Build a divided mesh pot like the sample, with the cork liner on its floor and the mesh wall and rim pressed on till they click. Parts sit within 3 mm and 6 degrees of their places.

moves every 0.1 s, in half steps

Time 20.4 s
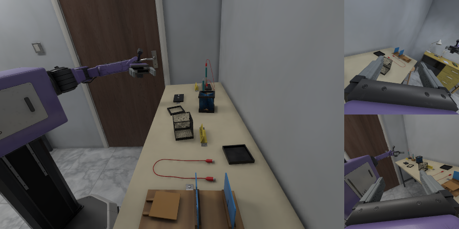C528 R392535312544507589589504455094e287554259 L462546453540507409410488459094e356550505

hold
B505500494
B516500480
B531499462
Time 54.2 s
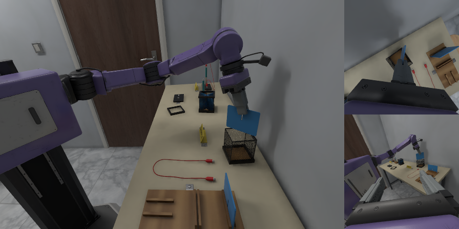C528 R397535282566507575575505434094e282554257 L552565367524594476429500429002e477541430

hold
L500502500
hold
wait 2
L500508500
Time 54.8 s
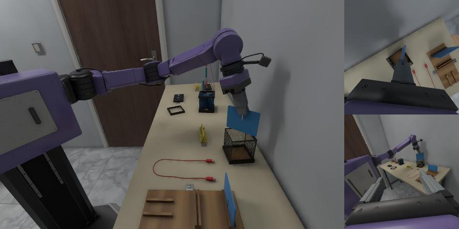C528 R397535282566507575575504434094e282554257 L552565367524594476430500429002e477541430

L499516502502500501500
L499522502
L499526502
L500532500
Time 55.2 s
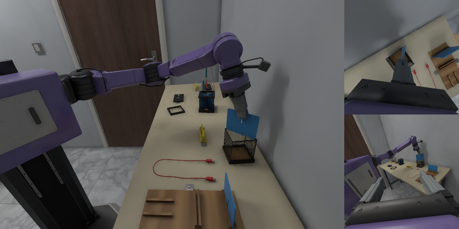C528 R397535282566507575575504434094e282554257 L552569367524594476430500429002e477542430

L500542500
L500556500
L499566502
L499574502
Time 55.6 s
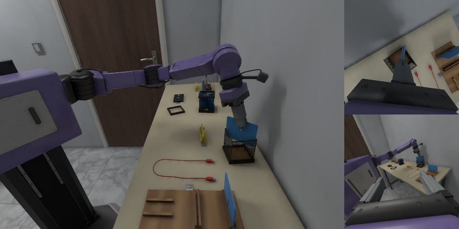C528 R397535282566507575575504434094e282554257 L552577367524594477430500429002e476544432

L499576502
L500570500
L500560500
L500546500
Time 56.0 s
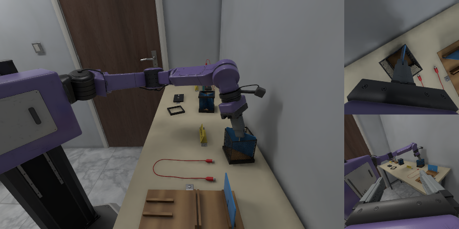C528 R397535282566507575575505434094e282554257 L552588367524594477430500429002e475547433

L500532500
hold
hold
hold
hold
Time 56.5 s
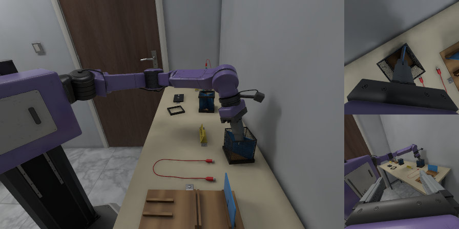C528 R397535282566507575575504434094e282554257 L552591367524594476430500429002e475548434

L500502500500500500511
hold
hold
hold
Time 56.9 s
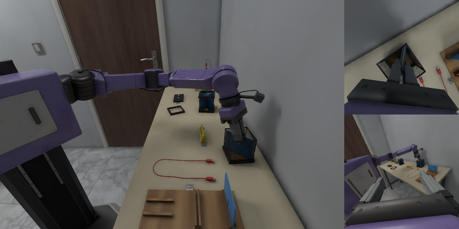C528 R397535282566507575575505434094e282554257 L552591367524594476430500429013e475548434

L499490502
L499476502
L499456497500502500500
L495436490500508500500
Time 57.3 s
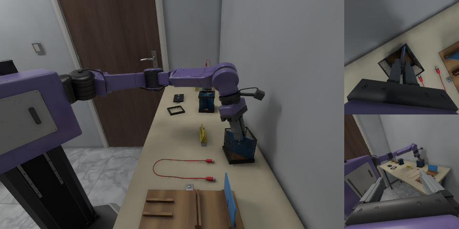C528 R397535282566507575575504434094e282554257 L552589367524594476429500429013e475547434

L486428469502520501500
L473432441502534501500e516484463
L460444414502544501515e522490448
L452460394502550501500
